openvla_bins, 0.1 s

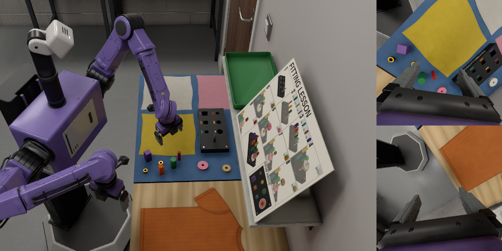R -255 250 1259, -2 66 75, 92 30 -23, 94. L -78 39 1613, 3 47 88, 77 -58 28, 94. Base. Camera 1367, 2 -66 -75

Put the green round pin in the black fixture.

128 128 128 128 128 128 255 127 130 124 124 122 114 255 128 128 128
